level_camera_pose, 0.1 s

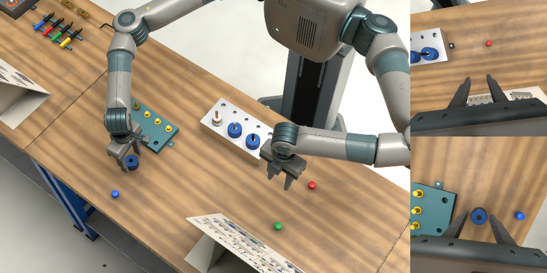R -323 1668 881, 0 100 0, -50 0 -86, 67. L 160 1540 734, 1 100 0, 78 -1 -62, 48. Base. Camera 1701, -4 86 50, 100 4 0
R419917470500600500450500414067 L540885433501600500578499438048 B500500500

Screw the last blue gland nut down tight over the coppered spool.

R419919470500600500450500414027
